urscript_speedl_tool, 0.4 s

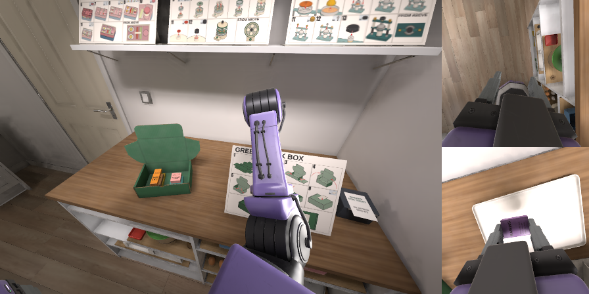R 237 514 697, 9 96 28, 96 0 -28, 55. L -430 453 40, -29 94 18, 52 0 85, 60. Base. Head -59 36. Camera 619, 0 59 81, 100 0 0

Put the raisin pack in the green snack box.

speedl(in_tool([-0.062, -0.223, -0.066, 0.04, 0.00, -0.19]), a=5) # right
rq_move(119) # right
speedl(in_tool([0.000, 0.000, 0.000, 0.00, 0.00, 0.00]), a=5) # left
rq_move(92) # left
set_base([0.000, 0.000, 0.000])
set_head([0.00, 0.00])
